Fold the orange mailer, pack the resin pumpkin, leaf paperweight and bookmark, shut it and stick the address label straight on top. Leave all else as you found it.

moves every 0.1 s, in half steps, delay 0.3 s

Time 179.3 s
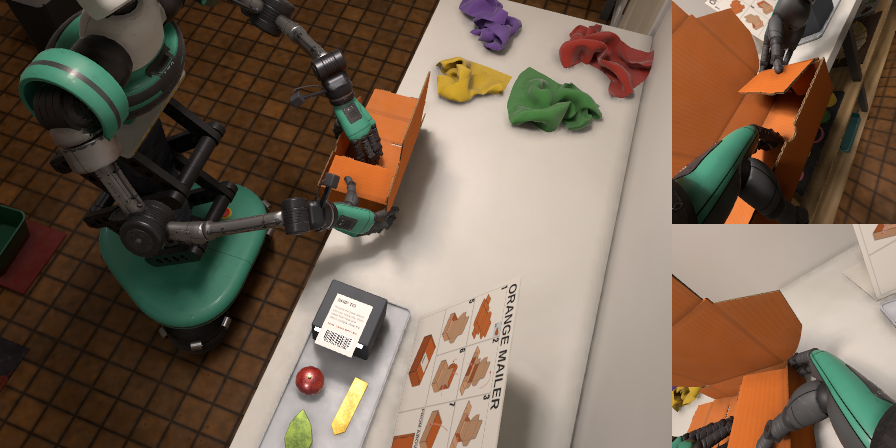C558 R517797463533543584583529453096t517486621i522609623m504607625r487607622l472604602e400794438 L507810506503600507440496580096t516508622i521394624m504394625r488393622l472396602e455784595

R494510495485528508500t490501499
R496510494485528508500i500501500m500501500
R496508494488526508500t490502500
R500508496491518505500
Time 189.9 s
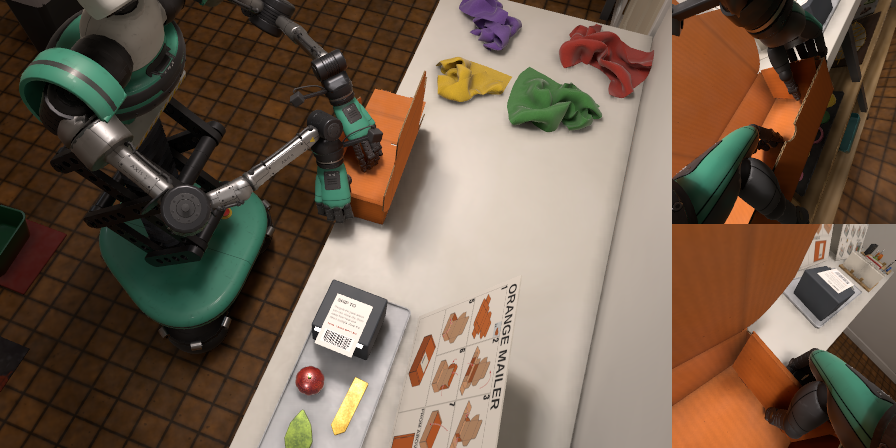C558 R504809465516596523503523403031t519517625i522565625m504560623r488561622l472563609e426766431 L507810506503600507440496580096t516508622i521394624m504394625r488393622l472396602e455784595

R506506505481500507500t494509499i499500500m500503502r500504500l501505500 Lm501512503
R508506506480498506500t495515498i499496499m500501501r500498500l501498500
R507506508482498505500t497522497i499492498m500498500e519486525
R506506505485500504500t500524495i499487496m500495498e517484521
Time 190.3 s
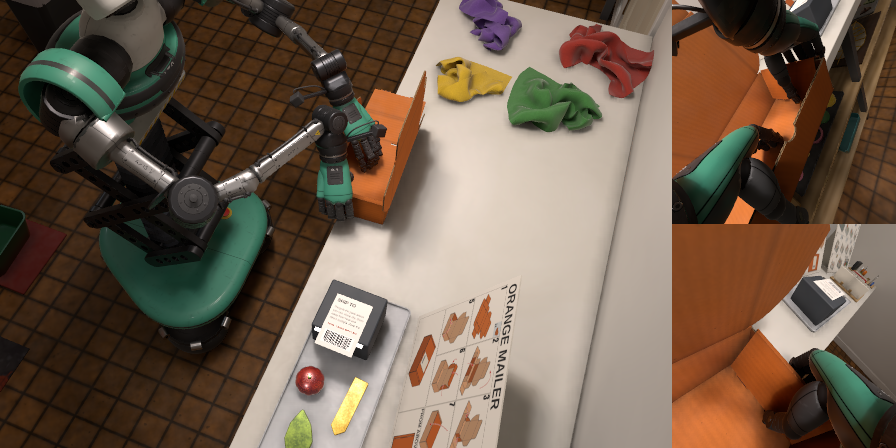C558 R504809465511599512502512401037t521513625i522567625m504562623r487563622l472565609e429765435 L507810506503600507440496580096t515508622i521394624m504394625r488393622l472396602e455784595

R505506503490500502500t500519497i499487497e511490514
Rt501514498i500490498m500496499
Rt501510498i500492498m500498499
Rt501507499i500493499m500499500
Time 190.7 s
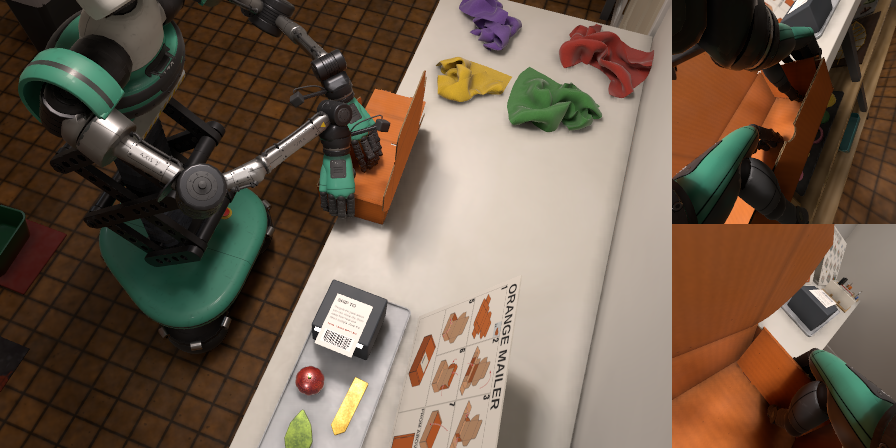C558 R505810466508600501502501400028t517523624i521569625m504563625r488561622l473563609e433762439 L507810506503600507440496580096t515508622i521394624m504394625r488393622l472396602e455784595

R504506500497500501500t501504499i500495499
Rm500499500
Rt500504500i500494499
R504506497501500498500t502513498i500487497m501495498
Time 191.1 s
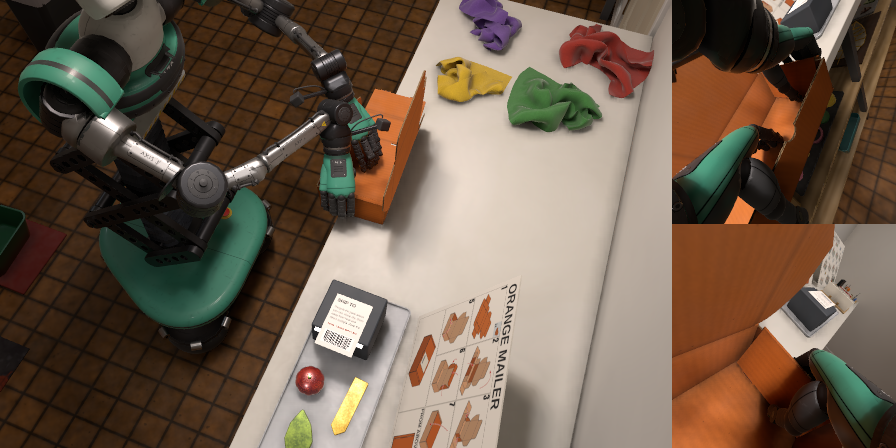C558 R505810466508600501502501400030t518522624i521569626m503564625r488561622l473563609e433761440 L507810506503600507440496580096t515508622i521394624m504394625r488393622l472396602e455784595

R503504495t503526493i500480494m501491497e499496488
R501504494503500499500t504536487i500475491m501489495e499490484
R501502494504500497500t504535487e497490483 Lm502512504
R501500494508498497500t504536486i499475491m500489496r500497500l500498500e491494481
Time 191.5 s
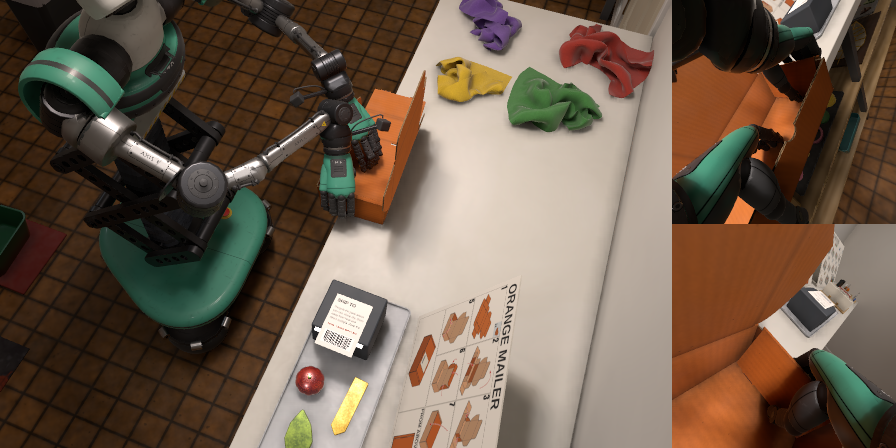C558 R505810466508600501502501400028t518522624i521568625m504563625r488561622l473563609e433761440 L507810506503600507440496580096t515508622i521394624m504394625r488393622l472396602e455784595

R501500494512498497500t504536486l500497500
R502502492515500496500i497475491r500497500l500497500
R503502495516500494500t503538484m501492497
R503500495515500496500t503538485i497477491m501493498
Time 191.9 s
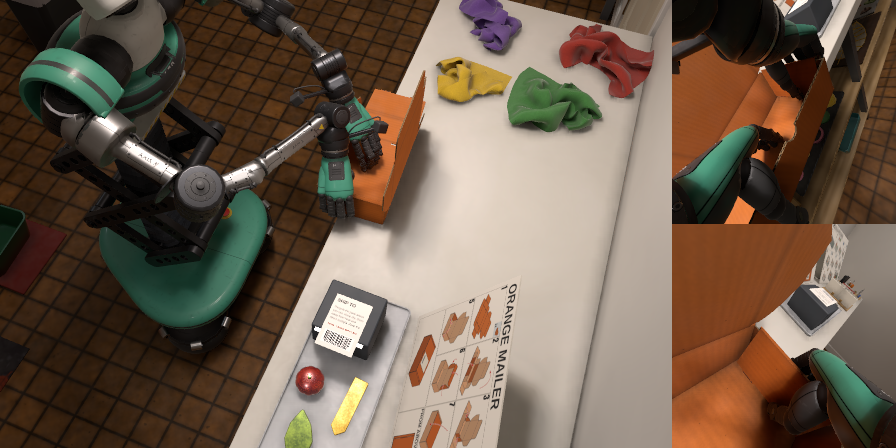C558 R504810465510599505502505400022t520524624i524565625m504559623r487559622l473562609e433760437 L507810506503600507440496580096t515508622i521394624m504394626r488393622l472396602e455784595

R501502494515500496500t503537486i498479492m501494498
R501502494515500496500t502532488i498481493m500495498 Lm501511502
R501502494518500495500t502531489i498482493
Rt502535487i499481493 Lm500511502
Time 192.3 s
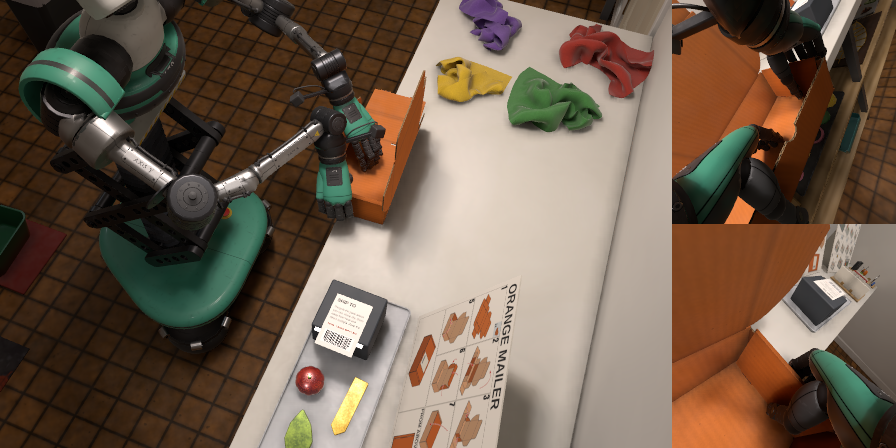C558 R504810464513598515503515401022t520523625i523563625m504557624r488557622l473559609e430761432 L507810506503600506440497580096t515508622i521394624m505394626r488393622l472396602e455784595

R500502496507500499500t503539484i499479492m500494498
hold
Rt502542482i498476490m501491497r500497500l500497500
Rr500496500l500496500
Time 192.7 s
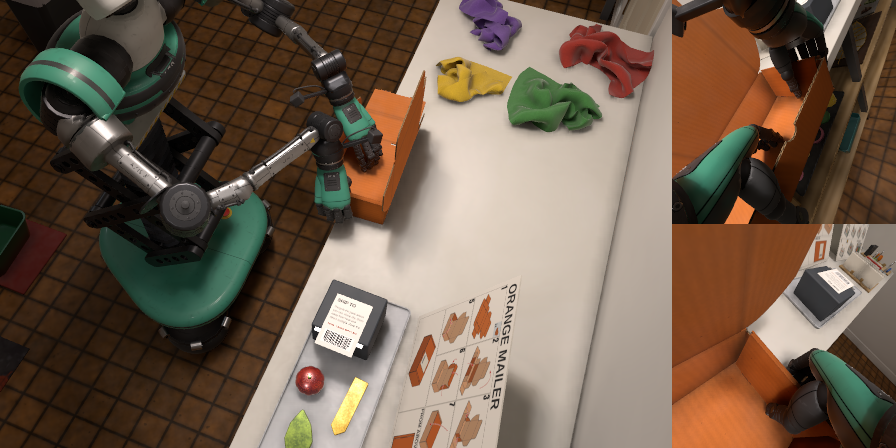C558 R504810464516596523503523403021t521523625i522562625m504557623r488557622l473559609e427762429 L507810506503600507440496580096t515508622i521394624m504394625r488393622l472396602e455784595

hold
R503500499
R504500500497498501500t500525493i497487496m500496499r500501500 Lm501511503
R505498498490498502500t500502500i500499500m500499500l500501500
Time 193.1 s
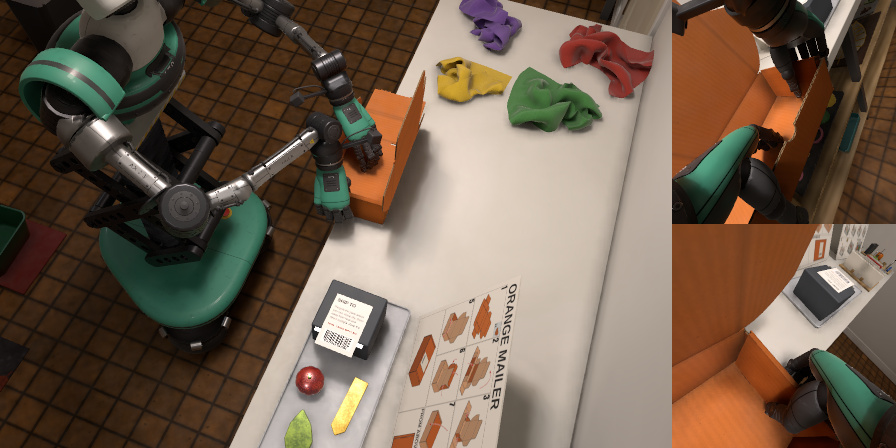C558 R504810464516596523503523403020t522523625i524561625m504556624r487554622l473556609e426763428 L507810506503600507440496580096t515508622i521394624m504394625r488393622l472396602e455784595

R505496498486500502500t500499500i500501500m500501500r500502500l500502500
R505496498483500503500t500500499m500502499r500502500l500503500
R508480497487502499500t500501499i501502499m500503499r500503500l500504500
R511444494496504485500t500501499i501502500m500503500r500504500l500504500e502476486
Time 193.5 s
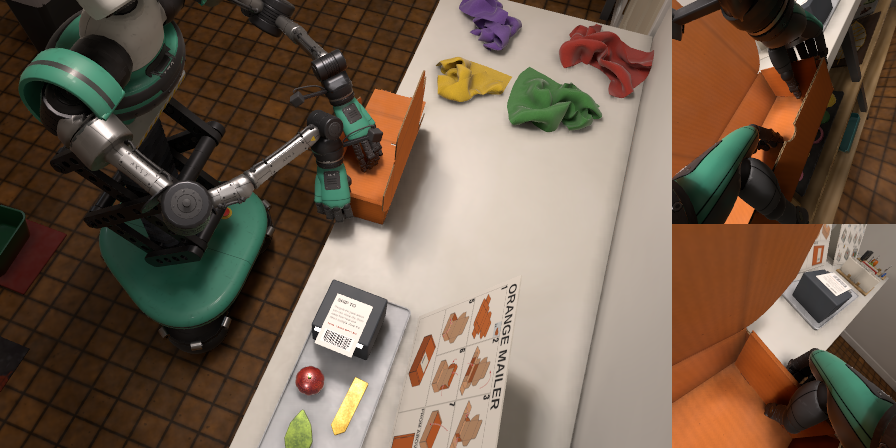C558 R504809464515597519503519402024t522520625i523562625m504556624r487555622l473556609e427762430 L507810506503600507440496580096t515508622i521394624m504394625r488393622l472396602e455784595

R513418486502504477500t500500499i501504500m500504500r500504500l500504500
R513420468503502484500i500502500
R512448466503502493500
R508488477501500498500
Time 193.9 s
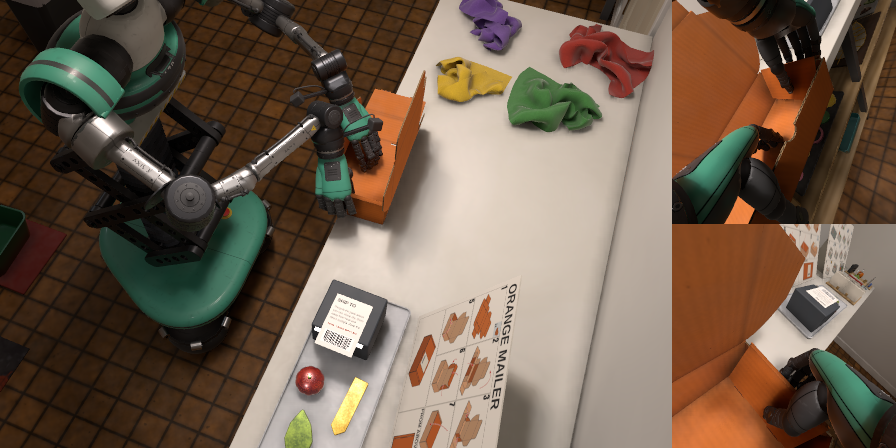C558 R505801463521597512502512401029t523518625i525564625m504559624r487558622l473560609e429759430 L507810506503600507440496580096t515508622i521394624m504394625r488393622l472396602e455784595

R505518494t493504501i497501501m500506502r500508500l500508500 Lm501510504
R504530500t492507501
R503534499t492508500
R503534499i499500500m500501500 Lm501512503
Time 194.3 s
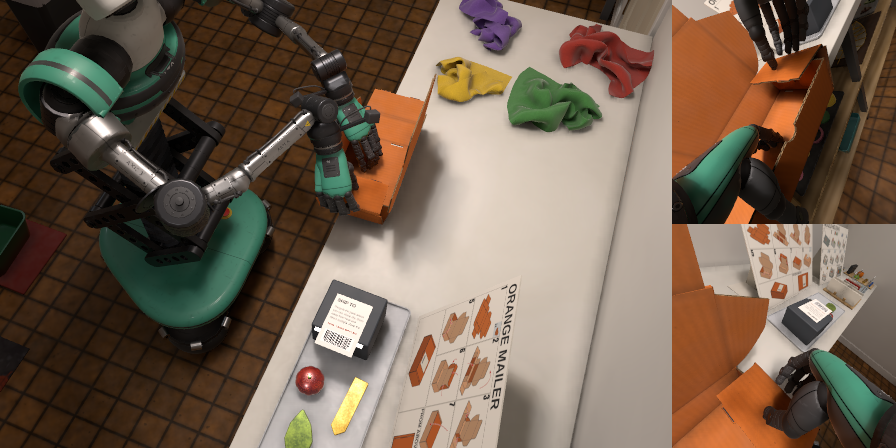C558 R507792458527595513502513401032t523517624i524566625m504562623r487560622l473563609e427755425 L507810506503600507440496580096t515508622i521394624m504394625r488393622l472396602e455784595

R502532496t493516497i499496498m500498499
Rt493524496i499492498m500496499
Rt495528493i499490497m500495498
Rt495522495i500493498m500496499r500492500l500492500 Lt501500500m501512503
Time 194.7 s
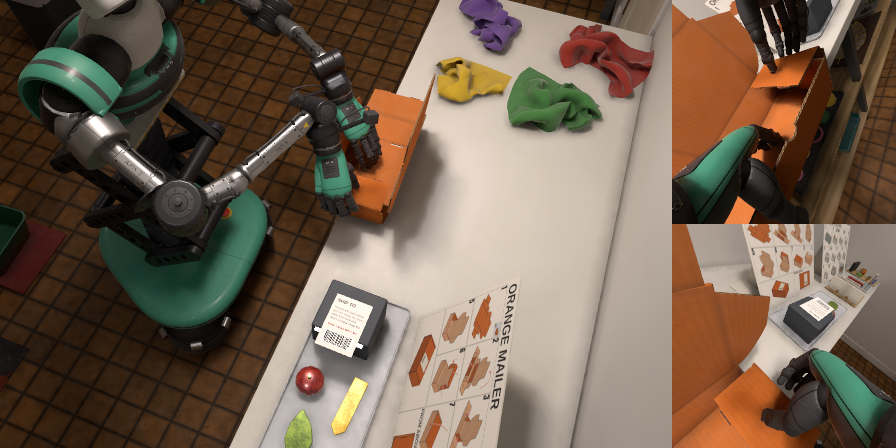C558 R507793458528595515502515401036t522516625i521567626m504567625r487568622l473570609e427756425 L507810506503600507440497580096t515508622i521394624m504392626r488393622l472396602e455784595

Rt494515497i500496499m500499500
R503528493t494510499i500498500m500502501
R503534493 Lm501513502
R503540495
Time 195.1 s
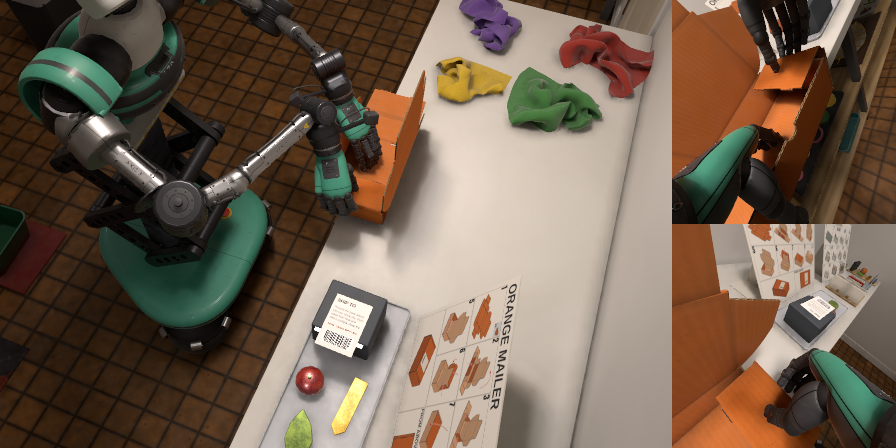C558 R507794459528595515503515401028t522520624i521564625m504562623r487564622l472566609e427757425 L507810506503600507440496580096t516508622i521394624m504393626r488393622l472396602e455784595

R502542496 Lt499500500
hold
Ri500498499 Lm501514503
Rt493514498m500499500 Lt500501501
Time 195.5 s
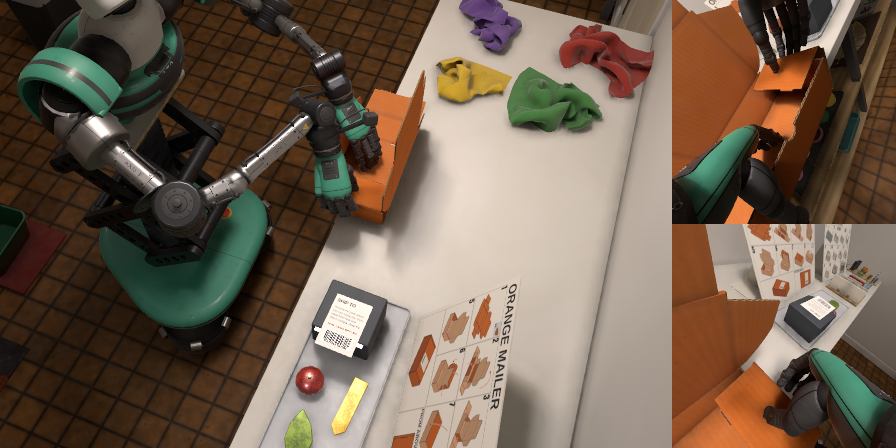C558 R507794458529594515503515401031t523518625i521563625m504564624r487560622l473562609e426757425 L507810506503600507440496580096t516508622i521394624m504392625r488393622l472396602e455784595

R503530495t493514498i500499500 Lt500503501
Rt493515498i500498500 Lt500503500m501514503
Rt493516498 Lt500502500
Rt493518497i500497499m500499500
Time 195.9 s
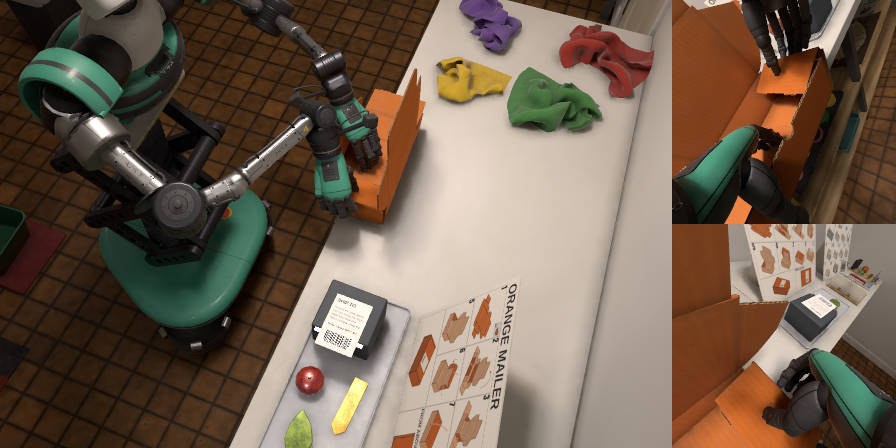C558 R507795459529594516503515401031t523517625i521562624m504564624r487560622l473562609e426758425 L507810506503600507440496580096t515510623i521394624m504393625r488393622l472396602e455784595

Rt493516497
Rt493516498i500498500
R504524497496502503500t494514498i500499500m500501500r500501500l500501500 Lm501515504
R507508503503502499500t493507499i500507501m500508501r500509501l499508501
R510498507509502495500t492497500i500517501m500516501r500517500l500517501
R510498507512502492500t493491500i500519501m500516501r500521500l501519500
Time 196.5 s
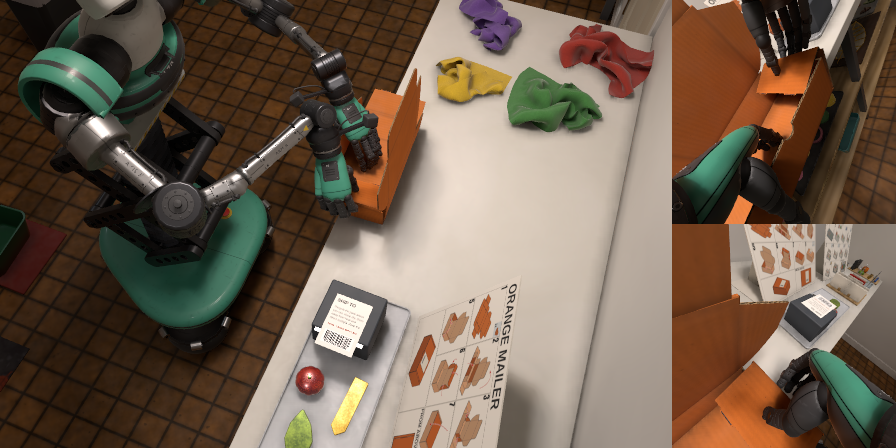C558 R507795459529594515503515401030t523517625i521562625m504563624r487560622l473562609e426757425 L507810506503600507440496580096t515512623i521394624m504393625r488393622l472396602e455784595

R506502505513502491500t496488500i500515500m500514500l500515499e488502488
R504508502514502489500t498490499r500509499l500509499
R504510502514502489500t499494499 Lm501513503
R505510503514502489500m500501500
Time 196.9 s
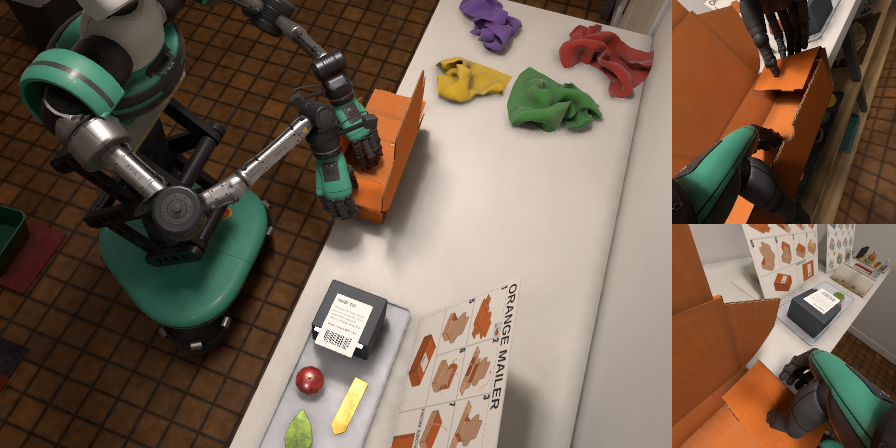C558 R508794460533592522502523403051t516514625i521580626m504579626r487579622l473581610e425758424 L507810506503600506440497580096t515513623i521394624m504395626r488393622l472396602e455784595

R506508501514504489500 Lt499499500
R506510501516504490500
R504510500516502490500t500501501
R504510502514502489500t500502501
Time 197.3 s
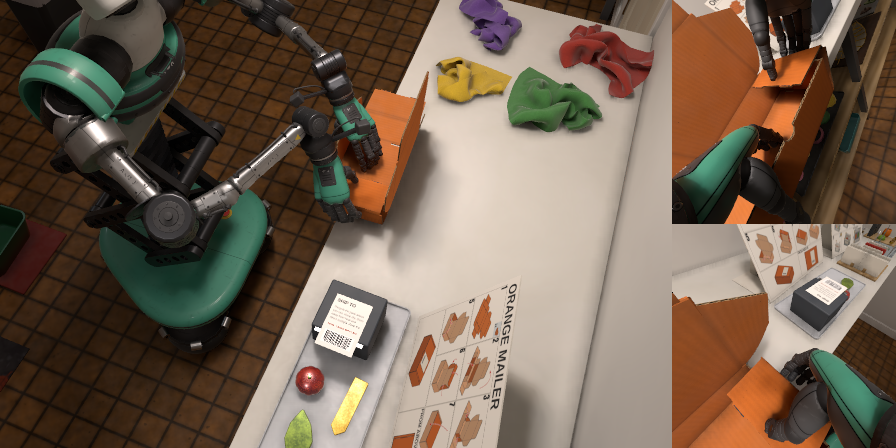C558 R509795461541586530503532405064t514506624i521585626m504584625r487585621l472587609e422760421 L507810506503600507440497580096t516513623i521394624m504394626r488393622l472396602e455784595

R504508502511502490500i500501500 Lm501512502
R505506503507502494500t501507500i500498500m500499500
Rt501514499i500495499m500497499r500495500l500496500
Rt502521498i500490499m500495499l500495500
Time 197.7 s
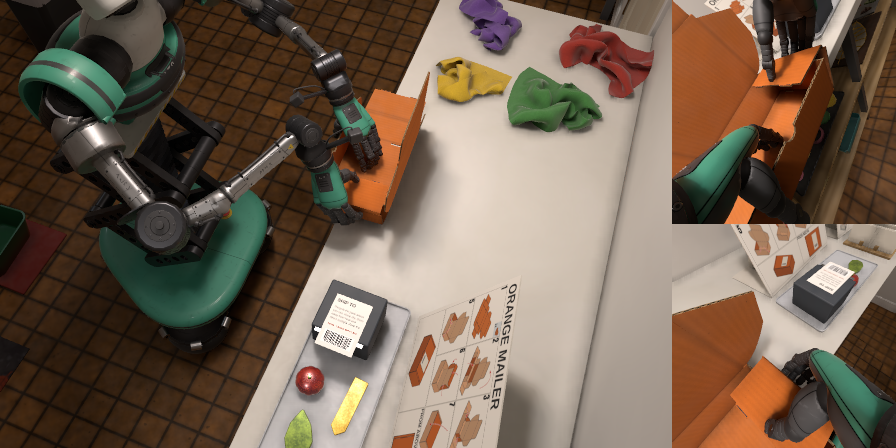C558 R509796461549579538504541409064t514506624i521585626m504584625r487585621l472587609e418763419 L507810506503600507440496580096t515512623i521394624m504394626r488393622l472396602e455784595

Rt501516499i500492500
Rt500510499i500493500m500495500r500497500l500497500 Lm501512503
Rt499505499m500496500r500493500l500493500
Rr500493500
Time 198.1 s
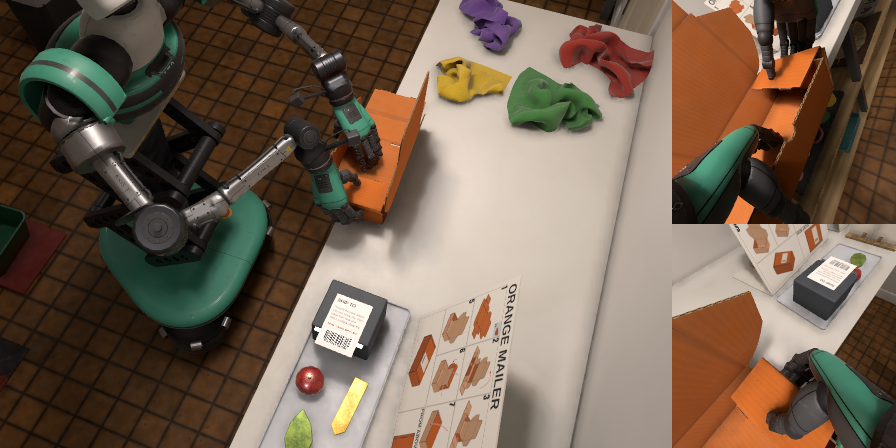C558 R509796462550577539504543410049t516517624i521581625m504581624r487581621l472583609e416764418 L507810506503600507440496580096t515512623i521394624m504394625r488393622l472396602e455784595

R504508502498498504500t499510498i500492499m500496500l500495500 Lt499498500
R505510509492498507500t499506499i500494499m500498500 Lm502512504
R504512515486496511500t498504500i500496500r500499500 Lt499498500
R504516520485496513500 Lt500498500
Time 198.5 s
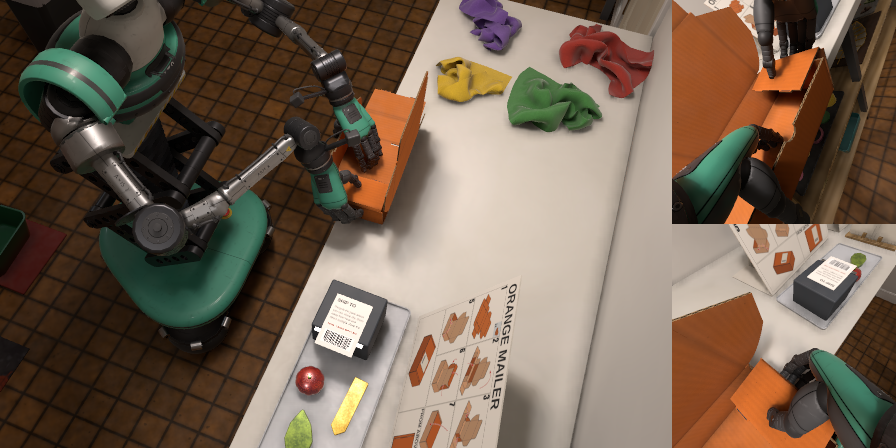C558 R509796461550577539504543410045t517518624i521579625m504577625r487574621l472576609e416764418 L507810506503600507440496580096t515512623i521394624m504394625r488393622l472396602e455784595

R505516518482496514500t497505500i500496500m500499500r500498500l500498500 Lt500496501m501511503
R501520516479496517500 Lt500497501
R498522514475496521500
R496524514474494523500e535484534
